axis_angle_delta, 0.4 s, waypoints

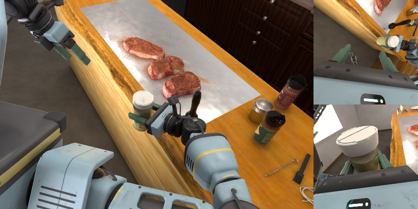R 389 -291 141, 36 91 -21, 93 -37 0, 61. L 399 -93 305, 23 -40 -89, -38 -88 30, 85. Camera -96 -426 743, 65 10 -75, 22 -97 7

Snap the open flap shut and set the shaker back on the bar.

right position: -1.7 -10.1 -0.1; rotation: -0.01 -0.01 -1.00 10.9; gripper: 5.1
left position: -0.6 2.1 0.8; rotation: 0.86 0.50 -0.09 0.4; gripper: 11.0
